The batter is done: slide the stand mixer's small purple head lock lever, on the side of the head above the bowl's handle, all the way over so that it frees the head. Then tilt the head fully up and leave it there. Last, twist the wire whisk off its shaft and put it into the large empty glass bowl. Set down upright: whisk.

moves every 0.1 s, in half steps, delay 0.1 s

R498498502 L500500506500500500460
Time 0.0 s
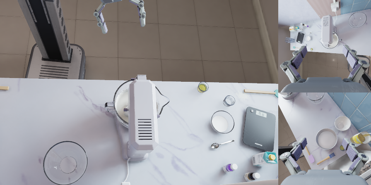C567 R329738326558577474449509415106e311720417 L510666368532582452406533494106e523663457

L500508502500498500460e502522484
L502522494500494500460e502542468
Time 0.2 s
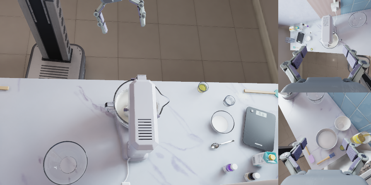C567 R329738326557577474449509415106e311720417 L510666368532582452406533493106e523664457

L500542484500488500500e500538474
R500498502 L500560478498482502460e500520484
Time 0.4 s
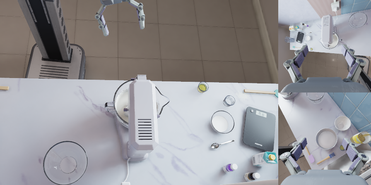C567 R329738326557577474449509415106e311720417 L510669367533582453406532491089e523667454

L498566480498480502460e500518488
L496562486498480502460e500502498
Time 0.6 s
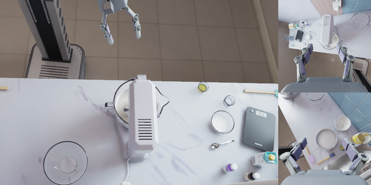C567 R329738326557578474449509415106e311720417 L511675364535582455406532485060e523669453

L496554490498484500460e498530482
L494550490496484500460e492576456
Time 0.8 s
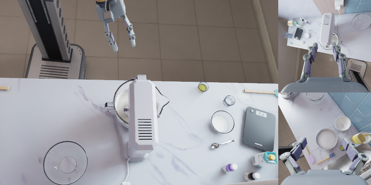C567 R329738326557577474449509415106e311720417 L510679363537582456407532481038e523669453

L492562488496482502469
L494586482494474502500
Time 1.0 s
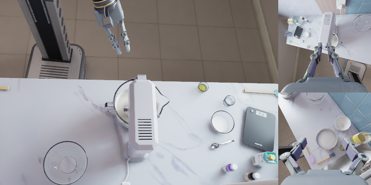C567 R329738326557577474449509415106e311720417 L510683362539581457408531477009e523673450

L496610478494468502500
L494622478492464502500
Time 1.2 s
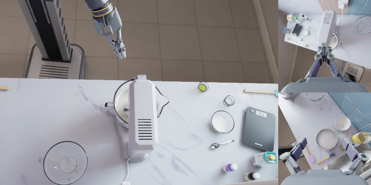C567 R329738326557577474449509415106e311720417 L509691359541581459410530469000e521681446

L494626482490464502500
L494626484490464502500
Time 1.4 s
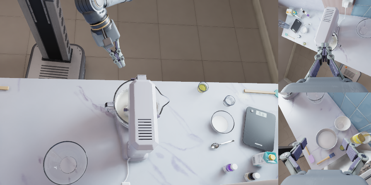C567 R329738326557578474449509415106e311720417 L509704356546580462414528456000e516698441

L494626486492466502500
L492628486492466504500
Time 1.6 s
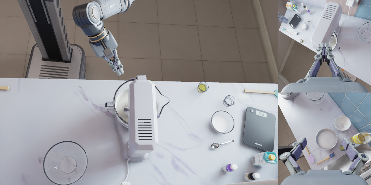C567 R329738326557577474449509415106e311720417 L509715354549580464419526447000e510709440

L492630486492464504500
L494630486490460504500
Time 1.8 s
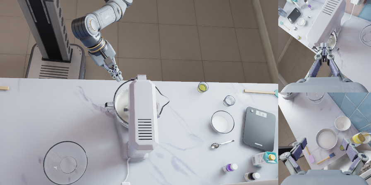C567 R329738326557578474449509415106e311720417 L508726353551580468425524439000e503719439

L498624486490460502500
L502616484490460500500
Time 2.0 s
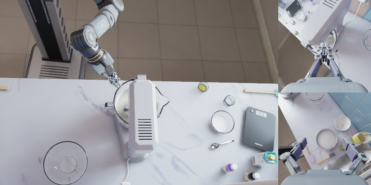C567 R329738326557578474449509415106e311720417 L508734352553580471430521431000e498724439

L504600484492464498500
L504578488492472498500
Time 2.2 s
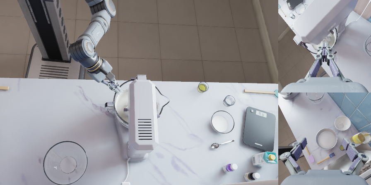C567 R329738326557578474449509415106e311720417 L508744350556579475439519423000e490730439

L502552492494480498500
hold
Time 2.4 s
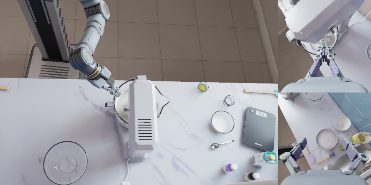C567 R329738326557577474449509415106e311720417 L509751349559578479446518418000e484734438

L502508500
R500498504
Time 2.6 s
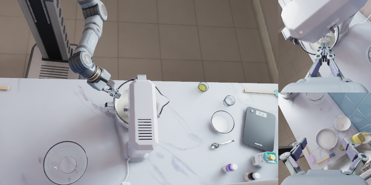C567 R329738326557577474449509415106e311720417 L509753349560578480449518416000e482735437

hold
L500498502
hold
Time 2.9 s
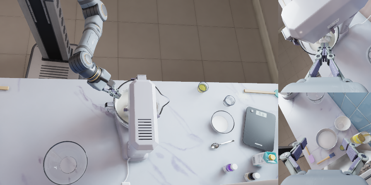C567 R329738326558577474449509415106e311720417 L509753348560578480448518416000e482735437

hold
hold
L500496504
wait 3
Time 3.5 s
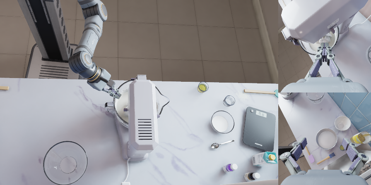C567 R329738326558577474449509415106e311720417 L509753349560578480448518416000e482735437

L510504496
L520512488
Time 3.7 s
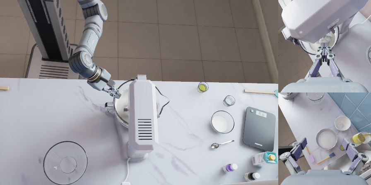C567 R329738326558577474449509415106e311720417 L509753348560578480448518416000e482735437

L530522480
L534524474
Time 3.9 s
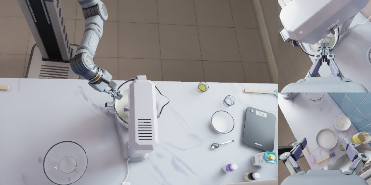C567 R329738326558577474449509415106e311720417 L511754347560578480449518416000e482735437

L528520472
L518512472
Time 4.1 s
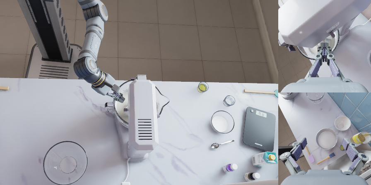C567 R329738326558577474449509415106e311720417 L514757345560578480449518416000e482734436

L508504472
L502500474
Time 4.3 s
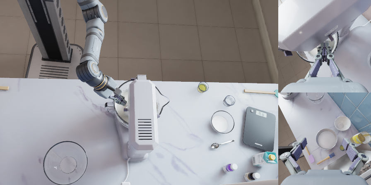C567 R329738326557577474449509415106e311720417 L515758342559578480449518416000e482733434

L500498474
L500498474
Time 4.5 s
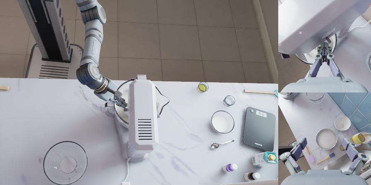C567 R329738326557577474449509415106e311720417 L516758340560578480449518416000e481733431

L500498474
L500498476
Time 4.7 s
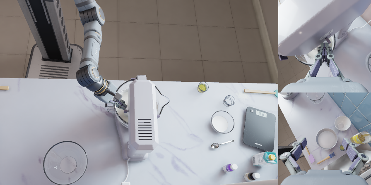C567 R329738326557577474449509415106e311720417 L516758338560578480449518416000e479732429

L500498484
hold
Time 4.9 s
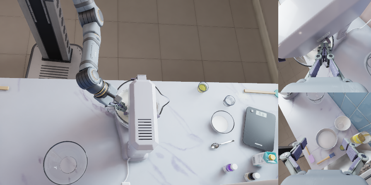C567 R329738326557577474449509415106e311720417 L516758335560578480449518416000e478732427

hold
hold
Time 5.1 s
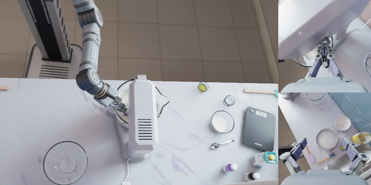C567 R329738326557577474449509415106e311720417 L516758335560578480449518416000e478731426

L490492512
L480488526498500498500
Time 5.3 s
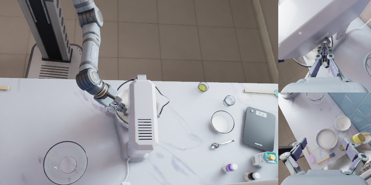C567 R329738326557577474449509415106e311720417 L516758335560578480449518416000e478732426

L470486552494502492500
L470490574490502484500
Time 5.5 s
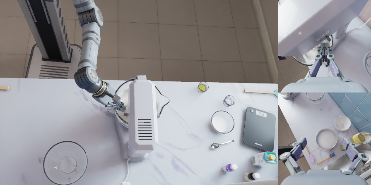C567 R329738326557577474449509415106e311720417 L514757337560577479449518416000e478732427

L479498592484504476500
L493506600480504470500
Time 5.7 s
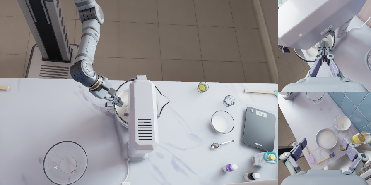C567 R329738326558577474449509415106e311720417 L511757343564573476448517416000e478735434

L509516604478506466500
L523520604476506466500
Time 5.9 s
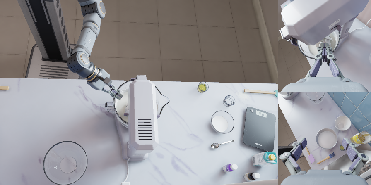C567 R329738326558577474449509415106e311720417 L511757351570566471449517416000e480738444

L535522600476508464500
L547520592476508464500
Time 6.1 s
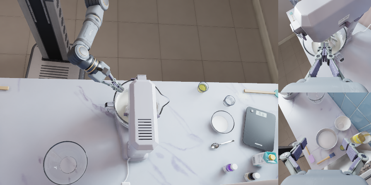C567 R329738326558577474449509415106e311720417 L513759360575556465449516416000e483739457

L558516576476508466500
L566512558478510468500
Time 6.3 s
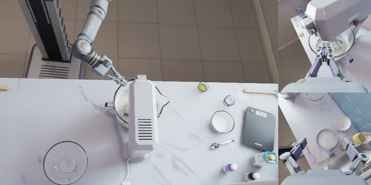C567 R329738326558577474449509415106e311720417 L517761368580545460448515416000e487736468

L568504530482508474500
L568498508488506480500
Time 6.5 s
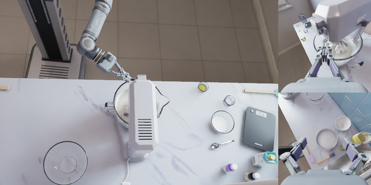C567 R329738326558577474449509415106e311720417 L523762372582535454447515416000e493732476

L560496490
L548494484
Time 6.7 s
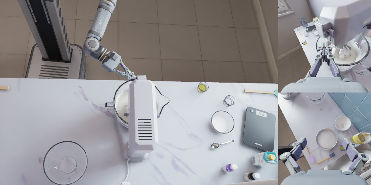C567 R329738326558577474449509415106e311720417 L528762372583528452447515417000e497728477

L528494488498500498500
hold
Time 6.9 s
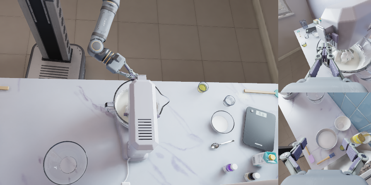C567 R329738326557577474449509415106e311720417 L533762370583527452447515417000e501725475

hold
L500496504
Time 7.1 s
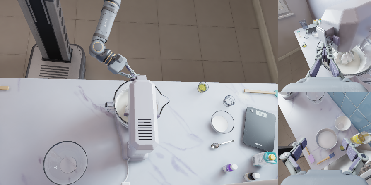C567 R329738326557577474449509415106e311720417 L533762370583527452447514417000e501725475

hold
L500498502
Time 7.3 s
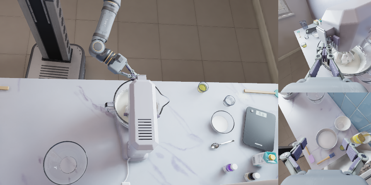C567 R329738326558577474449509415106e311720417 L533762370583527451447514417000e501725475

L500490500
L500476498502500500500
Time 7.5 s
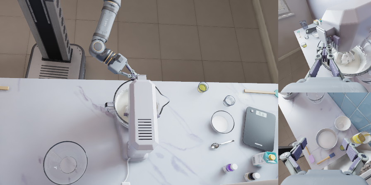C567 R329738326557577474449509415106e311720417 L533762370583527452447514417000e501725475

L500458494506500498500
L500444490510498494500
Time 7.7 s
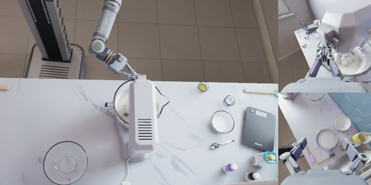C567 R329738326557577474449509415106e311720417 L533760370583528452447516417000e503723475

L500422482512498490500
L498406476512498488500
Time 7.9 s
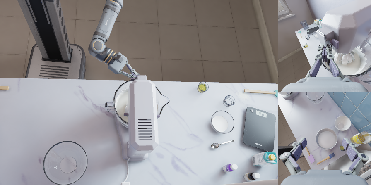C567 R329738326557578474449509415106e311720417 L534757369584529454448519417000e504722474

L498398468514498486500
L498398462514496486500
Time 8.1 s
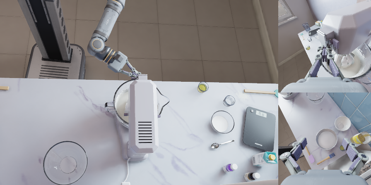C567 R330738326557578474449509415106e311720417 L534751368585528456449524418000e506720471

L498396454516496486500
L498398448516498486500
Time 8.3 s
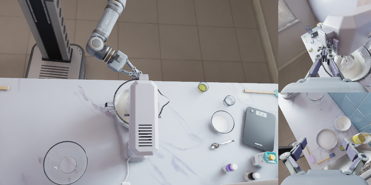C567 R329738326557578474449509415106e311720417 L534744365587527458451530418000e507719468

L498402442516498484500
L496406438516498484500
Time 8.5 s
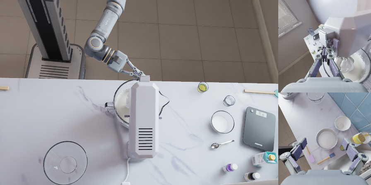C567 R329738327557577473449509415106e311720417 L534735361588526461454538420000e505722461

L496412434518498484500
L496416432518498486500
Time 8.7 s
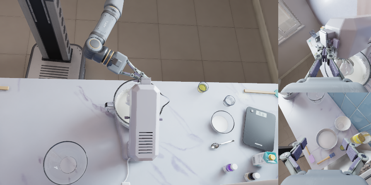C567 R329738327557578473449509415106e311720417 L534730357590525463456542421000e503724458

L494424432516498486500
L494432436514498488500
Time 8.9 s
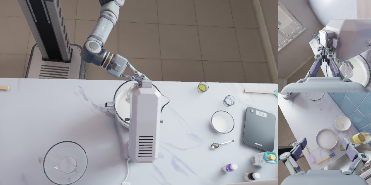C567 R329738326557578473449509415106e311720417 L535723351591524467459550424000e496729447

R498500502 L494440442512500488500
L494448448510502490500
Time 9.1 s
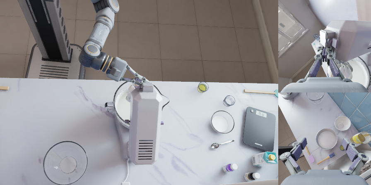C567 R329738326557578473449509415106e311720417 L535719347592523469461553425000e493730444

L494454454508502490500
L492460460506502490500
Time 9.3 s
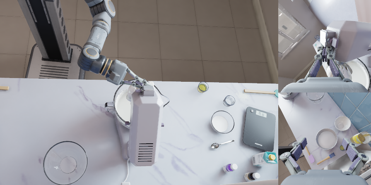C567 R329738326557578474449509415106e311720417 L535716343593523470462557427000e490730438

L492466470504502492500
R496498504 L494478484
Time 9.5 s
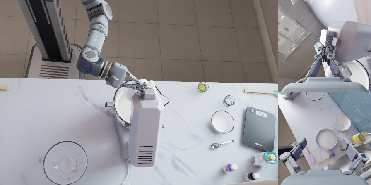C567 R329738326557578474449509415106e311720417 L535713339593521470464559428000e487730433

hold
hold
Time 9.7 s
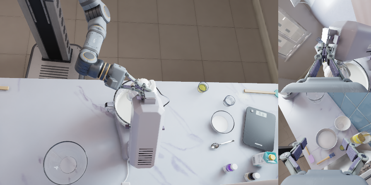C567 R329738326558577474449509415106e311720417 L534711337593520470464560429000e485730431

L502498504500500500500
L500498502
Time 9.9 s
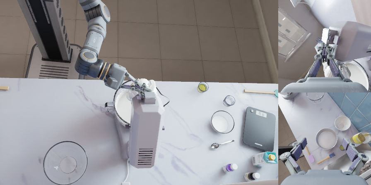C567 R329738326558577474449509415106e311720417 L534711337593520470464560429000e485730431

hold
hold
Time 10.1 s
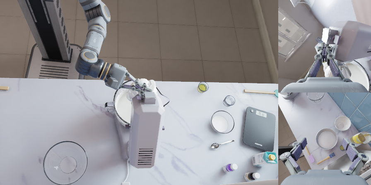C567 R329738326557577474449509415106e311720417 L534711337593520470464560429000e485730431

hold
L500498504
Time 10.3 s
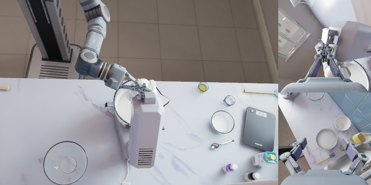C567 R329738326558577474449509415106e311720417 L534711337593520470464561429000e485730431

hold
L500498504
